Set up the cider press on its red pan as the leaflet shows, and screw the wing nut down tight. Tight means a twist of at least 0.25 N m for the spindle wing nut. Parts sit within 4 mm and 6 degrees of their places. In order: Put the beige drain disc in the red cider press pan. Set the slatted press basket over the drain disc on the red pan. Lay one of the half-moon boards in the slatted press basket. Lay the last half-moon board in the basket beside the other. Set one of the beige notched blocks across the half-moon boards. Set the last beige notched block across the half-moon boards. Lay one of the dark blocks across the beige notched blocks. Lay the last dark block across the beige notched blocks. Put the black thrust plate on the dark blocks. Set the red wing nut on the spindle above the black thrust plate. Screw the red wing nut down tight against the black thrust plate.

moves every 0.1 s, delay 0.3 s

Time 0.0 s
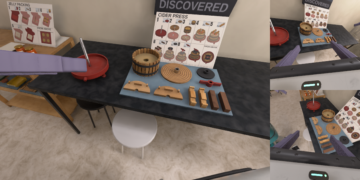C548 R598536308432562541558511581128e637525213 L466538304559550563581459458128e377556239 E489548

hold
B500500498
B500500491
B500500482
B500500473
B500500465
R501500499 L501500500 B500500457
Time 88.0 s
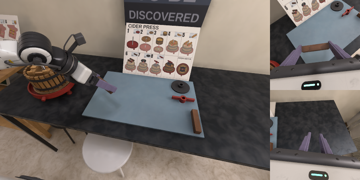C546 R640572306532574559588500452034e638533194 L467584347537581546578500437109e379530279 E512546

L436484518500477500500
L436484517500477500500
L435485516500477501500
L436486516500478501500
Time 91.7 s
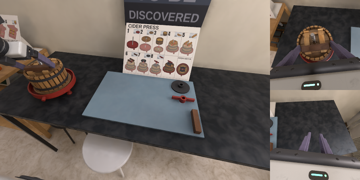C546 R640572306532574559588500452034e638533194 L389578366493581558599500512123e369532256 E512546

L500490494
L504481486
L517478479501501500500
L531482477500503500505
L543492481500507500500
L551502485500511500500
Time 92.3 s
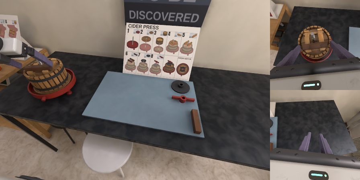C546 R640572306532574559588500452034e638533194 L390573362493581558599500512123e369532254 E512546

L559509487500516499500
L564511487500520499500
L567511487500522500500
L567511486500522500500
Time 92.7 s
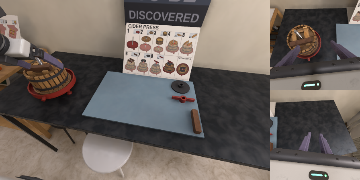C546 R640572306532574559588500452034e638533194 L410570354500581559600501500128e369532253 E512546

L567512486500523499500
L567512486500523499500
Re500501500 L566511485501522499500e513498530
L566511484501523499500e517497531
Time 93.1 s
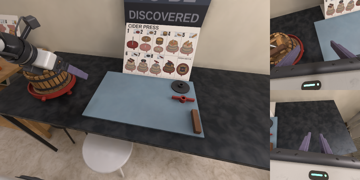C546 R640572306532574559588500452034e638533194 L439575349519580556595501467128e371532260 E512546

L566510485500523499500
L566511485500522499500
L566511484500522499500
L565511483500523499500e532505537
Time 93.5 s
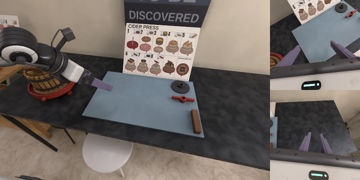C546 R640572306532574559588500452034e638534195 L469580343537580547578501437128e376532274 E512546

L565511484501522499500e537504536
L564512484501522499500e541505534
L564511483500522499500e546507532
Re500498499 L564511483500522498500e550509529
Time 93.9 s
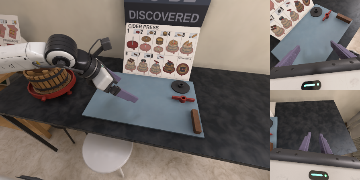C546 R640572306532574559588500452034e638534195 L498585336552580532552500415128e389534291 E512546

L564510484500522498500e551510524
L563510484500522498500e555510520
L562512484501521499500
L561512484501520499500
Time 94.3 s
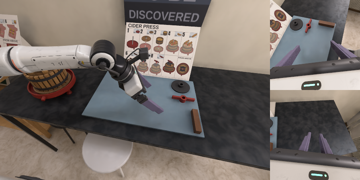C546 R640572306532574559588500452034e638534194 L527590329560579513521500402128e409536306 E512546

L556513486500515499500
L549515489500509499500
L536516493
L523516496501501500500
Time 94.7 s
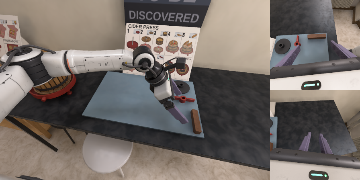C546 R640573306532574559588500452034e638533194 L554596322562578493489500401128e435542314 E512546

L511510500
hold
L499500501500499499500
hold
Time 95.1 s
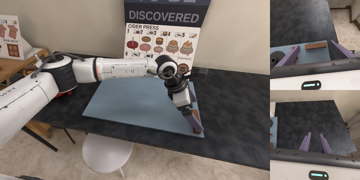C546 R640572306532574559588500452034e638533194 L568602319561578489483500401128e452546313 E512546

hold
L504509499
L508517498500501500500
L509522498
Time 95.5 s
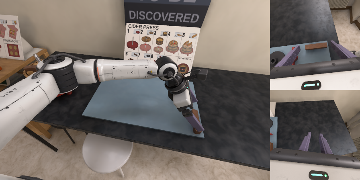C546 R640572306532574559588500452034e638533194 L568603319562578490484500401128e452547313 E512546

L508521498
L505517499
L503511499500500500460
L502506500500500500460
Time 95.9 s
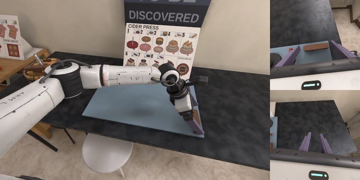C546 R640573306532574559588500452034e638533194 L571610319562578489483500401128e455550312 E512546

L501502500500500500460
L500500500500500500460
L500500500500500500490
L500500501500500500490
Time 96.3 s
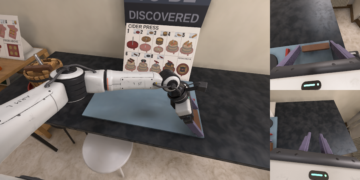C546 R640572306532574559588500452034e638533194 L573614318562578489483500402111e458553311 E512546

L500500501500500500490
hold
hold
hold
hold
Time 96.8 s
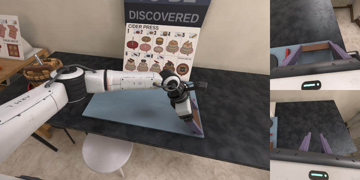C546 R640572306532574559588500452034e638533194 L573614319562578489483500402109e458553311 E512546

L497489501
L492479503500499500500
L477475510500497500500
L462477516500495500500
L452477522500491500500
L448478524500486500500
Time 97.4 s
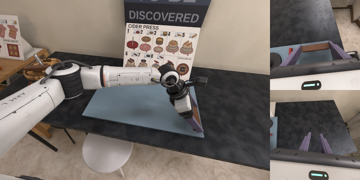C546 R640573306532574559588500452034e638533194 L570609319562578490484500401109e456551312 E512546

L445477526499482500500
L443477527499481501500e446480492
L442477527499480501500e449481488
L441477527500479500500e452483484
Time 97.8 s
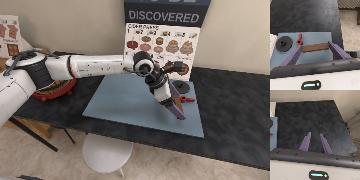C546 R640573306532574559588500452034e638533194 L549599329563577502501501400109e435545313 E512546

L441477528500479500500e455485481
L441477528499479501500e458486479
L440477528499479501500e462488477
L440478528500479500500e466491476
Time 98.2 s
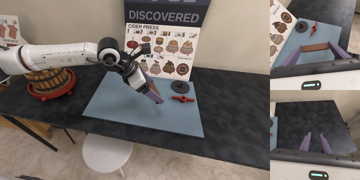C546 R640572306532574559588500452034e638533194 L523588340560577521532501405109e412537307 E512546

L439479528500479500500e469492475
L438481528500479501500e473493476
L438483528500479501500e477494477
L437485528500479500500e480496478
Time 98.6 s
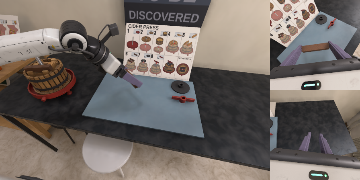C546 R640572306532574559588500452034e638533194 L496578352551577538560500420109e396532297 E512546

L437489527500479500500e482499479
L436490528500479501500e486497482
L436493528500479501500
L435495527500479500500
